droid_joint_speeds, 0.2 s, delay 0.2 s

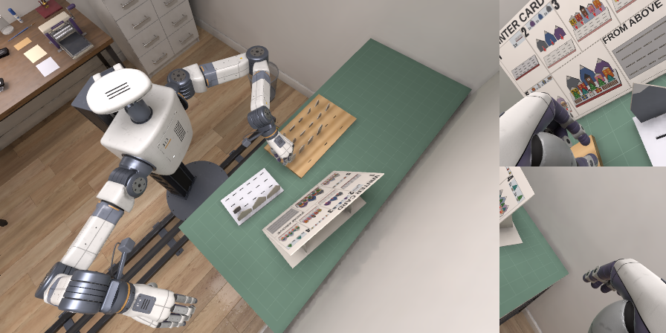R joints 12 96 35 102 98 -98 16, 402 -478 1165, 0 0 -100, 100 0 0, 96, tips 15 -12 123, 21 106 124, 4 106 125, -13 107 122, -28 104 102. L joints 85 44 -80 118 55 -69 55, 546 81 923, 10 -5 -99, -91 40 -12, 3, tips 15 -34 124, 16 -60 126, 6 -44 74, -10 -40 66, -22 -40 59. Torso joints 586. Base. Camera 629 -346 1877, -19 35 -92, 94 32 -8

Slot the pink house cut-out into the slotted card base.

[0.00, 0.00, 0.00, 0.00, 0.00, 0.00, 0.00, 0.00, 0.000, 0.000, 0.000, 0.000, 0.000, 0.000, 0.000, 0.000, 0.000, 0.000, 0.000, 0.000, 0.000, 0.000, 0.000, -0.05, 0.30, 0.09, -0.40, 0.35, 0.25, -0.66, 0.97, 0.000, 0.000, 0.000, 0.000, 0.000, 0.000, 0.000, 0.000, 0.000, 0.000, 0.000, 0.000, 0.000, 0.000, 0.000, 0.000, 0.000, 0.000, 0.00]
